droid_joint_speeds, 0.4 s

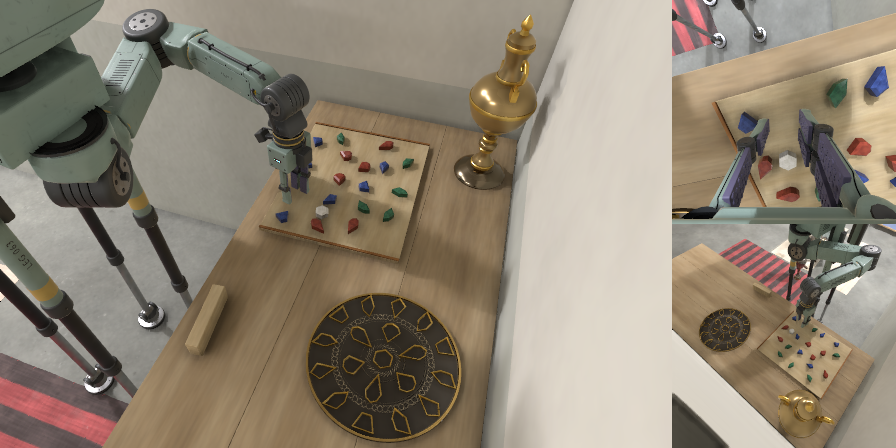R joints -115 100 84 129 -101 -88 -7, 462 280 54, -1 0 -100, 13 99 0, 37. Torso joints 602. Base. Camera 862 -341 794, -28 59 -76, 90 43 0

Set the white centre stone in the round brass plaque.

[0.10, 0.02, 0.02, -0.07, -0.01, 0.02, -0.02, 0.69, 0.000, 0.000, 0.000, 0.000]
